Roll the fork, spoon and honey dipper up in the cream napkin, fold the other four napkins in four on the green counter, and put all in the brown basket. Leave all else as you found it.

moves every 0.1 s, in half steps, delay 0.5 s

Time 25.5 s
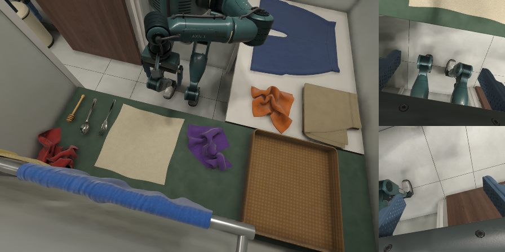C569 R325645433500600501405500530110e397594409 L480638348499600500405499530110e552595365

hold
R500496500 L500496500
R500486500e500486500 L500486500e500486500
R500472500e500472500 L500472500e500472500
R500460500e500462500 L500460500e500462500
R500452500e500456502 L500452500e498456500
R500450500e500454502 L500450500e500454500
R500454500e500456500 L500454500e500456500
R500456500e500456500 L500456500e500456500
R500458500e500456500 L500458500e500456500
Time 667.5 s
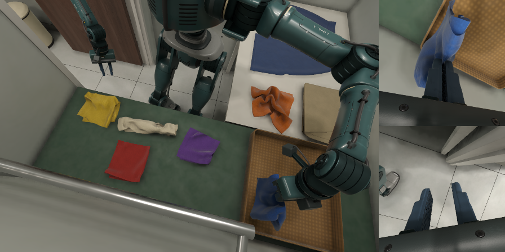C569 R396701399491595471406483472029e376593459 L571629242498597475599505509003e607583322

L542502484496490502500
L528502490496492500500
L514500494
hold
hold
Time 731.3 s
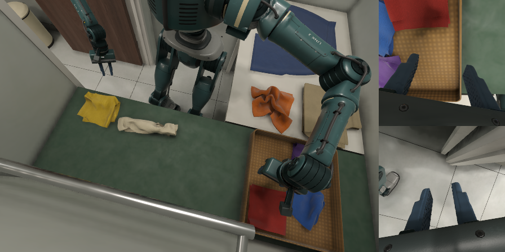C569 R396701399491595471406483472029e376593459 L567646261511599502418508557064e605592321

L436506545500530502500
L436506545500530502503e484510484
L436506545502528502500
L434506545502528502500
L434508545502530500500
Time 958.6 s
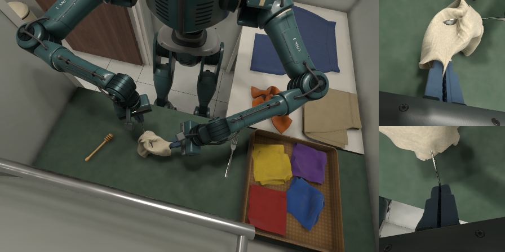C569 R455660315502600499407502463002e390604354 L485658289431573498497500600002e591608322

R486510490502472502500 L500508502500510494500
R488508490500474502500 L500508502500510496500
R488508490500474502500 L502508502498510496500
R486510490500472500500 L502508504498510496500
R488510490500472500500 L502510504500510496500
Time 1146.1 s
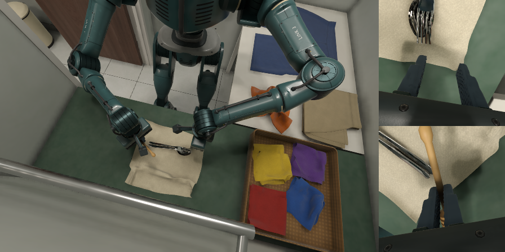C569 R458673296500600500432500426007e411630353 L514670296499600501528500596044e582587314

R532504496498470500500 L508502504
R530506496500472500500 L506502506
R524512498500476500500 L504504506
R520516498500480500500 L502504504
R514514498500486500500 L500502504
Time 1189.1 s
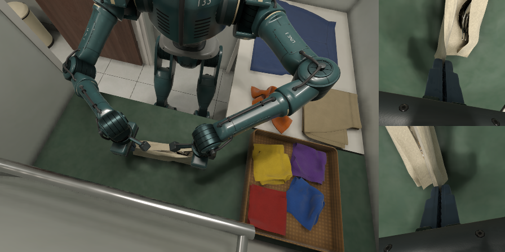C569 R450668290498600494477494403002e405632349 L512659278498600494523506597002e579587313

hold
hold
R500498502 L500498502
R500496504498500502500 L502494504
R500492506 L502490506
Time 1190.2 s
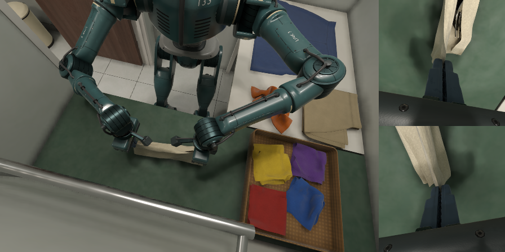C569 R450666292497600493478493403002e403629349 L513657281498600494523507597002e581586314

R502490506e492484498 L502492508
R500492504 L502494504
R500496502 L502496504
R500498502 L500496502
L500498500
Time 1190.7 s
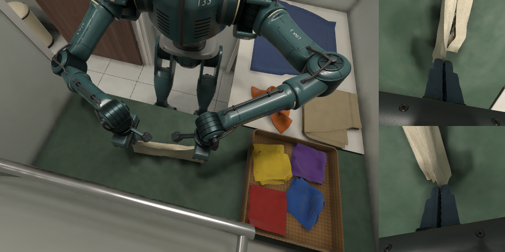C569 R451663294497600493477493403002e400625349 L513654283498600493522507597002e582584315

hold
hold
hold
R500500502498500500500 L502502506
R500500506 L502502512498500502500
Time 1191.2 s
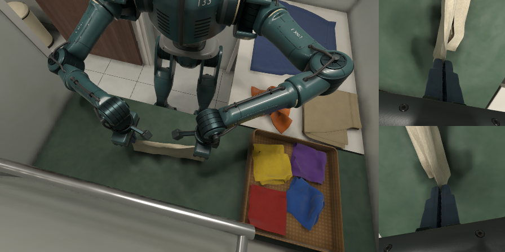C569 R451661295498600493478493403002e400623349 L514653284498600493522507597002e583583315

R502502510496498500500 L504504516496500502500
R502502514 L504504520496500500500
R502504514496500502500 L504506522496500500500
R502504514496500502500 L504506522
R502506514496498500500 L506508522496498502500
R502508514496498500500 L504510522
R502508514 L504512522496500500500
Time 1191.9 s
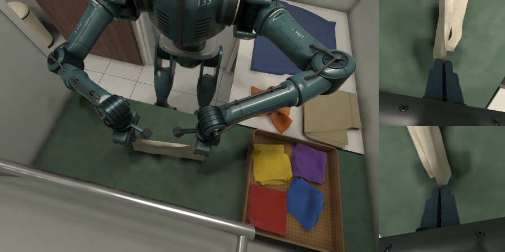C569 R451662297498600491478491403002e398624350 L514654287497600491522509597002e585583316

R502508512496500500500 L504512520496500500500
R502508512496500500500 L504512520496498500500
R502508512496498502500 L504512518494498500500
R500512512494498502500 L504514518494500500500
R500514512494500500500 L504516520494500500500e506500502
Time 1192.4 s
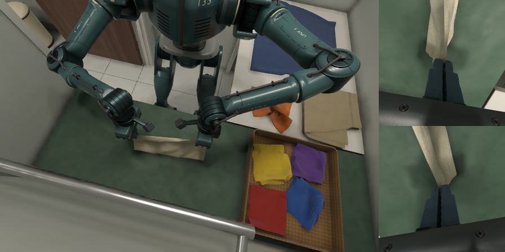C569 R452663300497599487479487403002e396626353 L515656293497599488521512597002e588584317

R500516512496500500500 L504518520e502500500
R502516512496498500500 L504520518496498500500
R502518510494498502500 L506522516494498500500
R502518510494500502500 L506522516494500500500
R500518510494500500500 L504520514494500502500
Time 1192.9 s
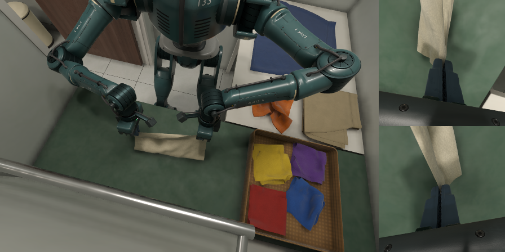C569 R452666304497598483480482404002e394627356 L516660298496598483520517596002e590585318

R500518508494500500500 L504520514494498502500
R500518508494498502500 L504522512494498500500
R500516506494498502500 L502522512494500500500
R500518506494500502500 L502522510494500500500
R500518506494500502500 L504522510494498500500
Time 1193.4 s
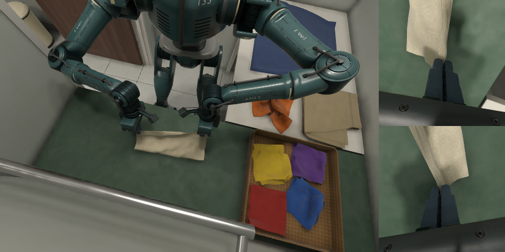C569 R453670307496597478481478404002e393630359 L517666303496597478520522595002e590587318

R500518506494498502500 L504524510494498502500
R500518506494498502500 L502522508494498502500
R500518504494500502500 L502522506494500502500e494510498
R500518500494500500500 L502522506494500500500
R500516500496500500500 L500520504494500500500
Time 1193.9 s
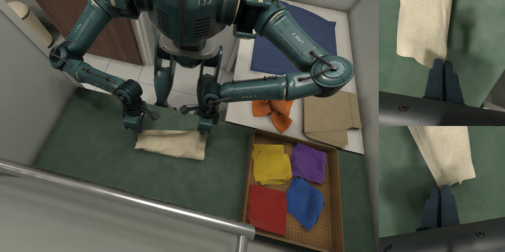C569 R453675309495596472482472406002e392632362 L518672306495596473518528594002e590591317

R498516500496500502500 L500518504
R498516500 L502518502
R498514500500500500500 L502518500
R500512500 L500516502
R500512500 L500512502
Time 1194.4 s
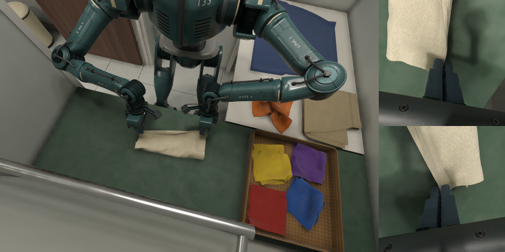C569 R453680310495594467483467407002e391634364 L518678308494594467517533593002e589595317

R500508500 L500508500
R498504500 L502506500
R498502500 L502504500
hold
hold
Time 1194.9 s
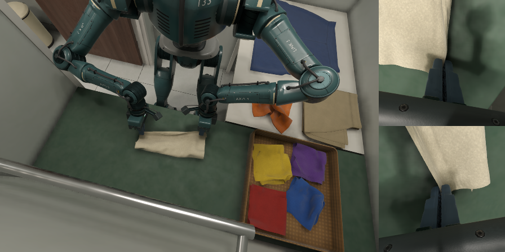C569 R453684310495594466484466408002e391636365 L518682308494594466517534592002e588598316

hold
R500500500 L500502500
R500502500 L500502502500498500500
R500504500 L500504502
R502504500 L500504502
R502504500 L500506500
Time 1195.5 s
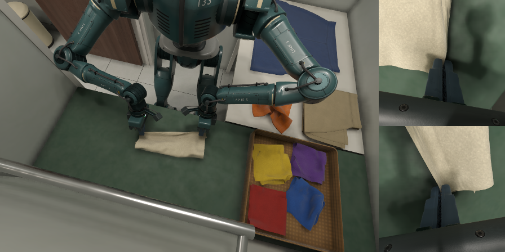C569 R453685310495594466484466408002e391636365 L518683308494594466517534592002e588598316

R502504500 L500504500
L498504500
R500502502
hold
hold
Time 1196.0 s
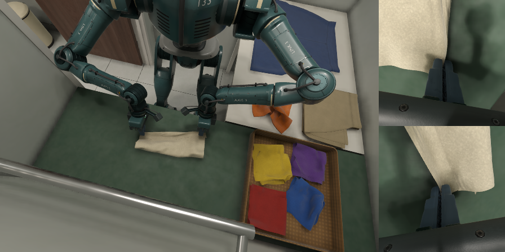C569 R454686310495594466484466408002e392636365 L518685309494594466516534593002e588599316

hold
R502500500500500500506 L500500502500500498510
R502500500500500500511 L500500502500500498512
R504498504502500500500 L500498504
R504496506504500498513 L502494508
R506488508506500498500 L504488512
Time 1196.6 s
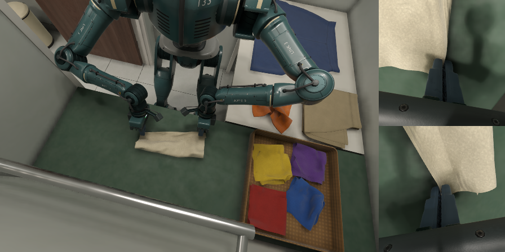C569 R454686310494594466484466408002e392637366 L518685309494594466516534593002e587600316

R504482510508500500515 L504482514500500500504
R506478510508500500500 L502480514
R504478506508500498511 L502478508502498500509
R502476500508500498500 L500474500508498500500
R500474494510498498511 L498472490512500498510
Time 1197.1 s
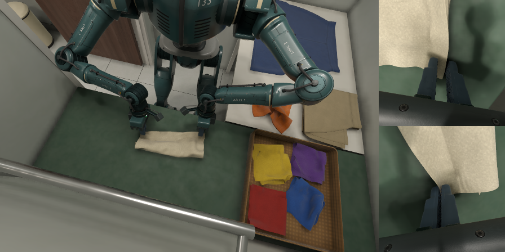C569 R454686311495595468483468407003e392636365 L518684310495594466516534593014e587599316

R500472488512498498500 L498470482514500498500
R500474486512498498510 L498470476514498498510
R498478484510500500500 L498476474514498498500e502476502
R498482482510500500508e508484480 L496480472512498498509e496480500
R496490482510498498500 L496490472512498498500e496490498
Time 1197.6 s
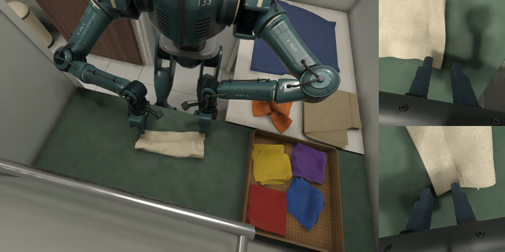C569 R455680312496597475483475405032e393634362 L519678312495595470516531594031e589595317

R498496482508498498508 L496498472510498498507e492496496
R498500480508500500500 L496502472510500498500
R496500480508500500507 L496500472508500500507
R494500478506498498500 L496500470508498500500
R496500478506498498507 L496500468510498498508
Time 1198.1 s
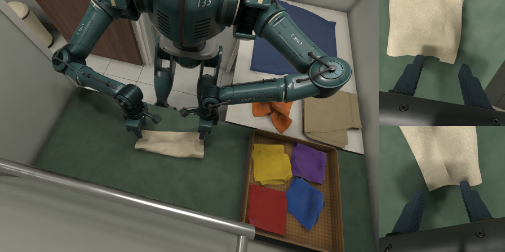C569 R455673308498599486484485402054e395630357 L518671305498598482515518597054e589590317

R496502476508500498500 L496500466510500498500
R494502476508500500506 L494500466508500498505
R494500478506500500500 L496500468508500498500
R494500480504500500500 L496500472506500500503
R498502484504498500500 L496500478504498500500
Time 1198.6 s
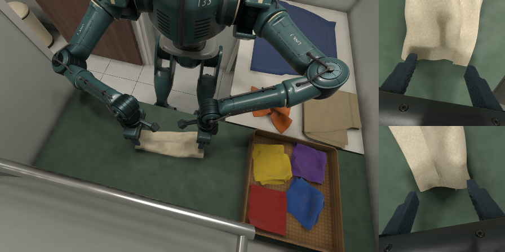C569 R454673302499600493485493401073e398629353 L517671297499600491514509599072e586590316

R500502490 L498500484
R498500494 L498500492502500500500
R498500498500500500503
hold
hold
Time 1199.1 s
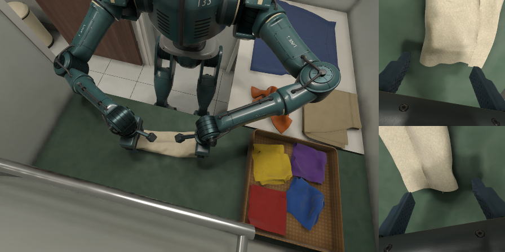C569 R453674296500600499485499401082e401628350 L515671289500600499514501599084e582592314

hold
hold
R498504498500500500494 L502506498500500500496
R496510498500500500483 L504512496500500500488
R494516498 L504520496
R494518496500500500481 L504522496500500500492e494502498
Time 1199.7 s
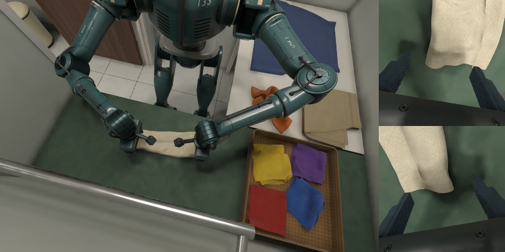C569 R452674295500600500486500401085e402628349 L515671287500600500514500599084e581593314

R496520496 L502524496e494504498
R496520498500502498493 L502522496498500500497
R496518498 L502522500
R498516498 L500518500
R500516500 L500518498
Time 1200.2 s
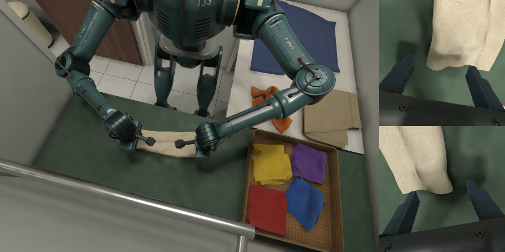C569 R451677295500600500486500401059e402629350 L516675287500600500514500599064e581594313

R500516500500498500497 L500518498500500500497
R500514500 L500516500
R500512500500500500500 L500512500
R500510500 L500508500
L500506500
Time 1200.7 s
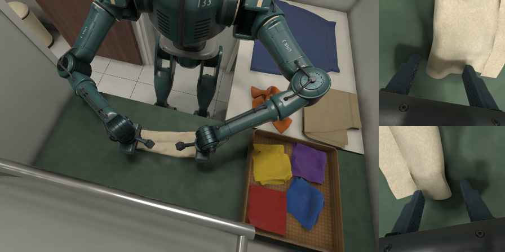C569 R451682294501600500485500401052e402631351 L516681286500600499514501599061e580597313

R500502500
hold
hold
R500502500 L500502500
R500504500 L500504500
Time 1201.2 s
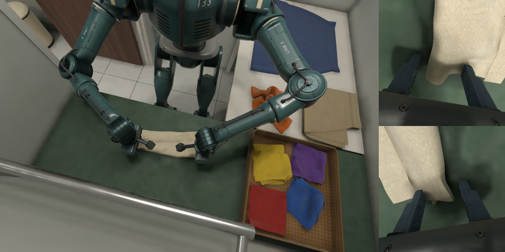C569 R451685294501600500486500401049e402632351 L516684286500600499514501599058e580598313

R500506500 L500506500502502500500
R500506500500500502500 L500506500
R500506500 L500504500
R500506500 L500504500
R500506502 L500506500
R500506502 L500506500
R500504500 L500504500
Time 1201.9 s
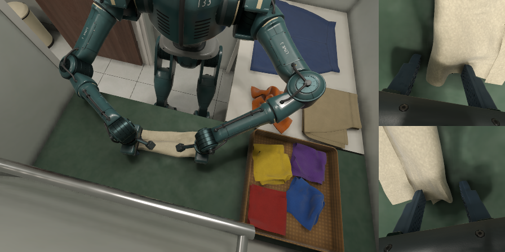C569 R451686294500600500486500401049e402632351 L516685286500600500514500599058e579599313

hold
hold
hold
R500500500500500500496 L500502500500500500496
R502500500
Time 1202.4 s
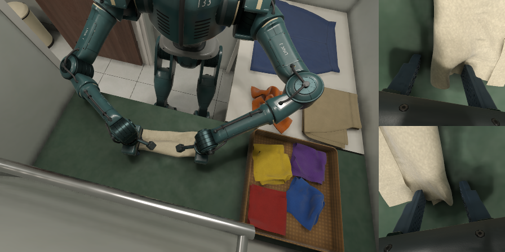C569 R451687295500600500486500401049e403633352 L516686286500600500514500599058e579600313

R502500500500500500497 L500500500
hold
R500502500500500500496 L500500500500500500496
hold
R500500502500500500496 L500500500500500500496
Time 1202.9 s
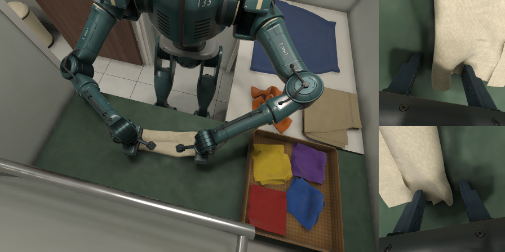C569 R451687295500600500486500401045e403633351 L516686286500600500514500599054e579600313

L498500500
L498500500500500500495
R502500500
hold
hold
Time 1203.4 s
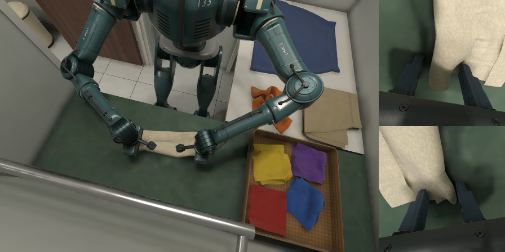C569 R451688295500600500486500401036e403633351 L516686286500600501514499599047e579600313

hold
hold
hold
hold
hold
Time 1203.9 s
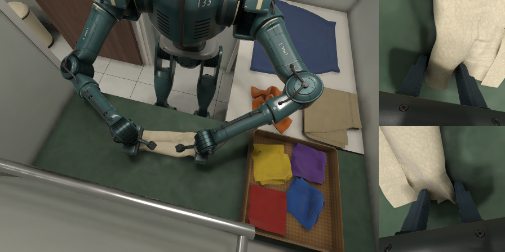C569 R451687295500600500486500401036e403633351 L516686286500600501514499599041e579600313

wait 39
R500500500500500500496 L500502500500500500496
hold
R500500500500500500497 L500500500500500500496
R500502500500500500490
hold
R500500502500500500509
hold
R500502500
R500502500500500500496 L500500500500500500496
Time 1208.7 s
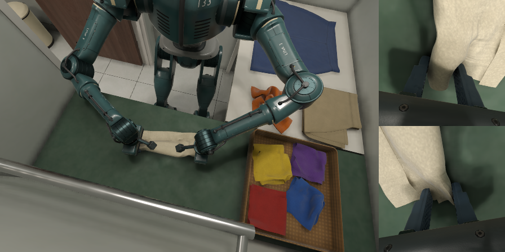C569 R451687295500600500486500401022e403633351 L516686286500600501514499599036e579600313

hold
R500500500
L498502500500500500497
hold
hold
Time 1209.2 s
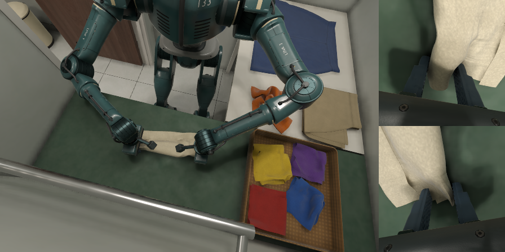C569 R451688295500600500486500401027e403633352 L516686286500600501514499599036e579600313

R500500500500500500496 L500500500500500500496
hold
R502500500
hold
hold
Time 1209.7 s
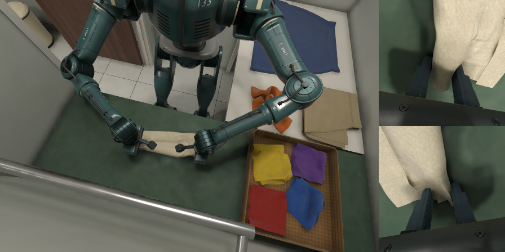C569 R451687295500600500486500401027e403633352 L516686286500600501514499599029e579600313

hold
hold
hold
hold
hold
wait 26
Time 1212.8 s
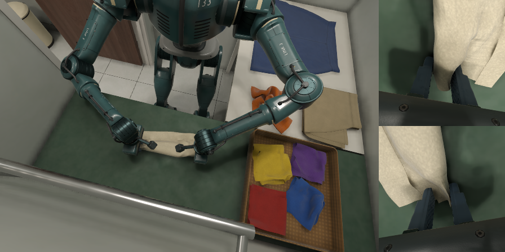C569 R451687295500600500486500401023e403633352 L516686286500600501514499599025e579600313

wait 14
R500502500500500500496 L500502498500500500496
hold
R500500502500500500497 L500502500500500500497
hold
R500502500 L500502500
L500502500500500500495
R500502500500500500497
L500502500
hold
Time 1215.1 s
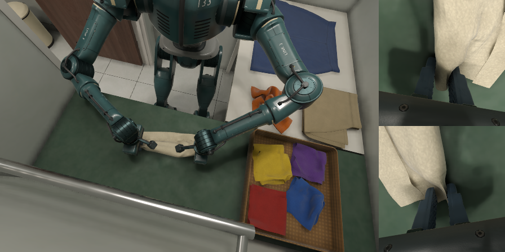C569 R451687295500600500486500401016e403633352 L516686286500600501514499599018e579600313

R502500500500500500496 L500502500500500500496
hold
R500500500500498500497 L500502500500500500497
hold
R500502500500500500497 L500502500500500498497
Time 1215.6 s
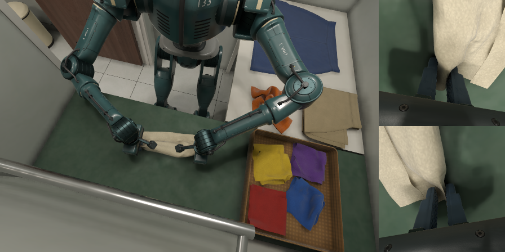C569 R451687295500600500486500401014e403633352 L515686286500600501514499599014e579600313

hold
hold
hold
hold
R500502500500500500505 L500502500500500500505
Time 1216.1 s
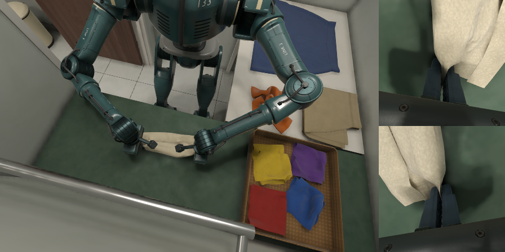C569 R452687295500600500486500401003e403633352 L515686286500600501515499599003e578600313

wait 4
R500498500 L500498500
R500494500 L500494500
R500488500 L500490498
R500486500 L500486498
R498484500 L500484500
R498484500 L500484500
R500484498 L500486500
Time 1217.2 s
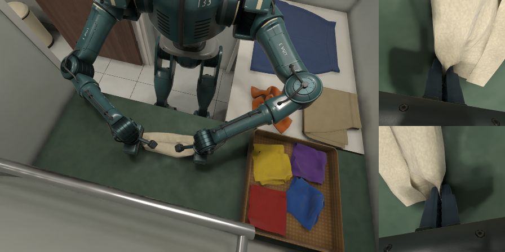C569 R452687295500600500486500401003e403633352 L515686286500600501515499599003e578600313

R500486498 L502486500
R500486500 L502486500
R500488500 L500488500
R500492500 L500492500
R500494500 L500494500
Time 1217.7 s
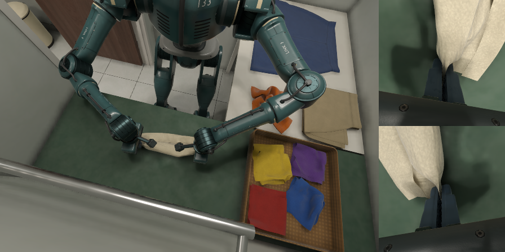C569 R452683295500600500486500401003e402631351 L515682286500600501515499599003e579598313

hold
hold
hold
hold
hold
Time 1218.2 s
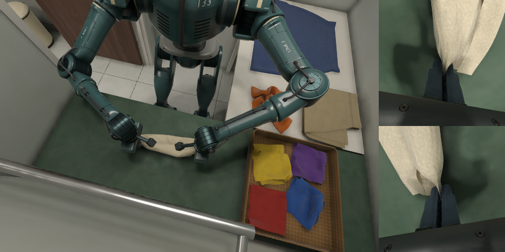C569 R452680295500600500486500401003e402630351 L516679286500600501515499599003e580597313

hold
hold
hold
hold
hold
hold
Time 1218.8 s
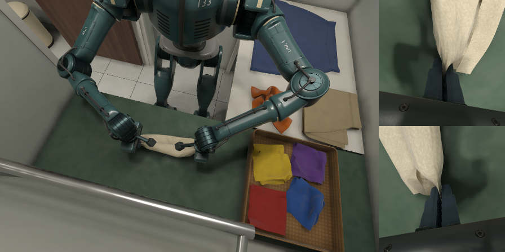C569 R452680295500600500486500401003e402630351 L516679286500600501515499599003e580597313

R500494502 L500494500e498492500
R500488502 L500488500e504486502
R500482502 L500482502
R500478502 L502480502
R500476502 L502476502
R500476502 L502474502
R500476502 L500474502
R500476502 L500476502500498502500
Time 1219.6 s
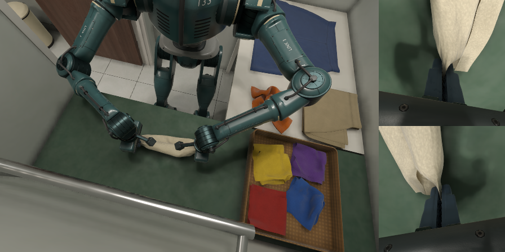C569 R452678296500600500486500401003e401629351 L516677286500600501515499599003e580595313

R500476502 L502476502
R500474502 L502476502
R500476502 L500476502
R500476504 L500476502
R500476504e494478494 L502474502
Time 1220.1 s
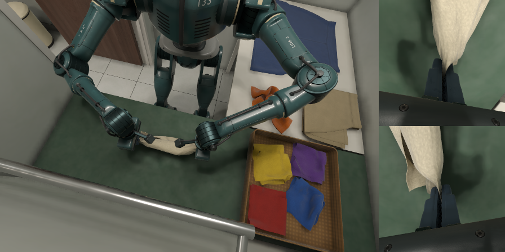C569 R452671296500600500486500401003e401627350 L516670287500600501514499599003e582592314

R500476502e492474494 L502476502
R500478502e494476494 L502480502
R500482502e496482496 L502482502
R500486502e498488496 L500484502498500500500
R500490500 L500490500
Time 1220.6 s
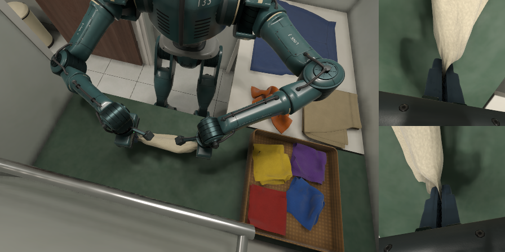C569 R452665297500600500486500401003e400623349 L516663287499600501514500599003e584589315

L500496500
R500498500
hold
hold
hold
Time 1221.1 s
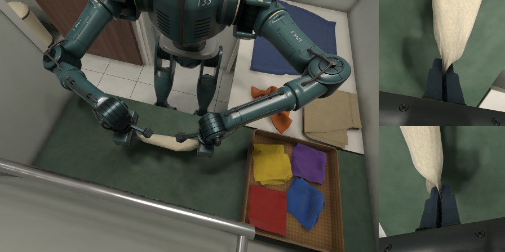C569 R452660297500600500486500401003e399619348 L516659288499600500514501599003e585587315

hold
hold
hold
hold
R504498496500502500500 L504498490
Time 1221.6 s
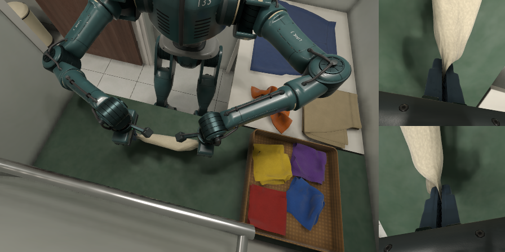C569 R452660297500600500486500401003e399619348 L516659288499600500514500599003e585587315

R510496490500504500500 L510494478500502500500e498494500
R518492484500504500500 L514494468500504500500e498494500
R522492482500506500500 L516494462500506500500
R522492484500506500500 L518494464500506498500
R522494486500506500500 L518494466500506498500
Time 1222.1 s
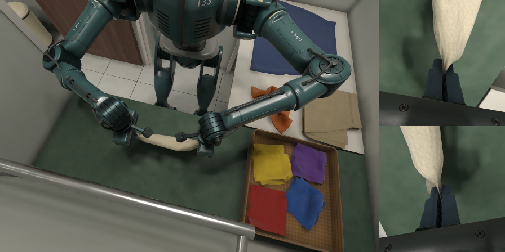C569 R452660297500600500486500401003e399619347 L517659287499600500514500599003e585587315

R520496488500506500500 L516494470500506500500
R518496488500506500500 L516496474500506500500
R516496490500506500500 L514498478500506500500
R514498492500506500500 L512498480500506500500
R514498494500506500500 L512498484500506500500
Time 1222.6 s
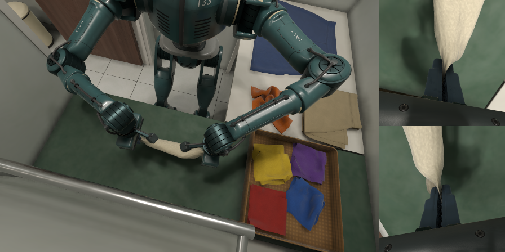C569 R457658293500600500481500402003e405618343 L521657278500600500519500598003e584586315

R512498496500506500500 L510498488500506500500
R508498496500506500500 L508498490500506500500
R504500498500506500500 L506500494500506498500
R502502500
R502504502500502500500 L502504502500504500500
